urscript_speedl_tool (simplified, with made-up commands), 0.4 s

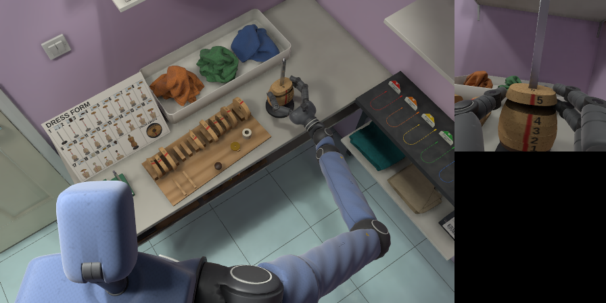R 144 1522 1053, -55 -7 83, 84 -7 54, 84, tips 0 -56 177, 15 53 178, -15 49 178. Base. Camera 1668, -5 89 45, 100 5 0

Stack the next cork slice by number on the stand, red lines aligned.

speedl(in_tool([0.000, 0.000, -0.015, 0.00, 0.00, 0.00]), a=5)
rq_move(100)
set_thumb([0.000, -0.017, 0.000])
set_index([0.000, 0.021, 0.000])
set_middle([0.000, 0.014, 0.000])
set_base([0.000, 0.000, 0.000])
